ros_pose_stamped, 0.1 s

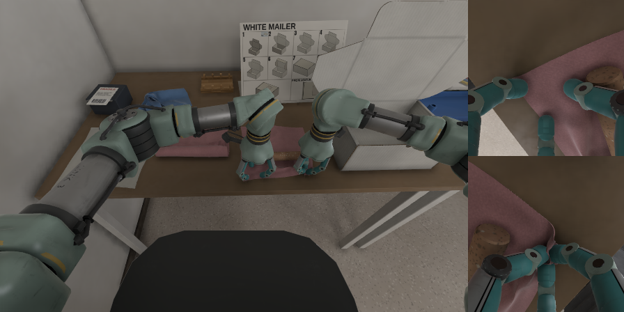R 485 -226 15, 0 0 -100, -100 0 0, 1, tips 0 -5 147, 7 7 146, -9 6 143. L 476 -62 15, 0 0 -100, 99 14 0, 41, tips 0 28 147, 25 -15 146, -25 -14 146. Base. Head 0 50. Camera 102 -2 537, 64 0 -77, 0 -100 0
right_pose: {position: {x: 0.4847, y: -0.2262, z: 0.0150}, orientation: {x: -0.708, y: 0.706, z: 0.002, w: 0.001}}
right_gripper: {position: 0.0009}
right_thumb: {thumb_x: 0.0000, thumb_y: -0.0049, thumb_z: 0.1465}
right_index: {index_x: 0.0072, index_y: 0.0066, index_z: 0.1464}
right_middle: {middle_x: -0.0091, middle_y: 0.0057, middle_z: 0.1428}
left_pose: {position: {x: 0.4756, y: -0.0616, z: 0.0149}, orientation: {x: -0.655, y: -0.755, z: -0.002, w: 0.001}}
left_gripper: {position: 0.0410}
left_thumb: {thumb_x: 0.0000, thumb_y: 0.0285, thumb_z: 0.1466}
left_index: {index_x: 0.0248, index_y: -0.0146, index_z: 0.1462}
left_middle: {middle_x: -0.0246, middle_y: -0.0139, middle_z: 0.1461}
base: {forward: 0.0000, left: 0.0000, turn_left: 0.000}
head: {pan: 0.001, tilt: 0.873}

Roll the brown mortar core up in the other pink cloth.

right_pose: {position: {x: 0.4841, y: -0.2261, z: 0.0124}, orientation: {x: -0.708, y: 0.706, z: 0.003, w: -0.001}}
right_gripper: {position: 0.0163}
right_thumb: {thumb_x: 0.0000, thumb_y: 0.0167, thumb_z: 0.1322}
right_index: {index_x: -0.0193, index_y: -0.0114, index_z: 0.1251}
right_middle: {middle_x: 0.0089, middle_y: -0.0052, middle_z: 0.1301}
left_pose: {position: {x: 0.4757, y: -0.0612, z: 0.0132}, orientation: {x: -0.655, y: -0.755, z: -0.002, w: 0.002}}
left_gripper: {position: 0.0422}
left_thumb: {thumb_x: 0.0000, thumb_y: 0.0288, thumb_z: 0.1467}
left_index: {index_x: 0.0250, index_y: -0.0147, index_z: 0.1462}
left_middle: {middle_x: -0.0254, middle_y: -0.0145, middle_z: 0.1468}
base: {forward: -0.0001, left: 0.0000, turn_left: 0.000}
